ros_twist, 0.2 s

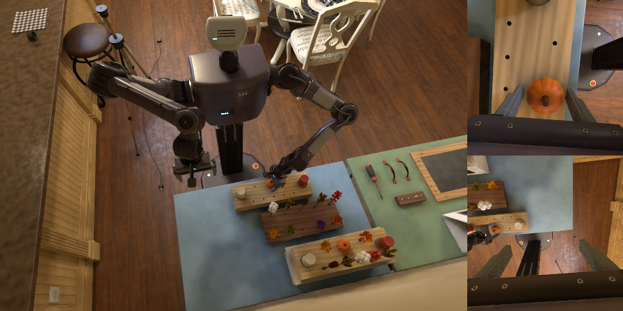R 403 -185 576, 0 0 -100, 0 -100 0, 110. L 309 153 83, 0 -26 -96, -100 0 -1, 68. Base. Camera 816 -113 1486, -45 7 -89, 19 98 -3

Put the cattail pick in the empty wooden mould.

right_twist: {linear: {x: 0.000, y: 0.000, z: 0.000}, angular: {x: 0.00, y: 0.00, z: 0.00}}
right_gripper: {position: 0.110}
left_twist: {linear: {x: -0.002, y: 0.027, z: 0.107}, angular: {x: 0.00, y: 0.00, z: 0.00}}
left_gripper: {position: 0.028}
cmd_vel: {linear: {x: 0.000, y: 0.000}, angular: {z: 0.00}}
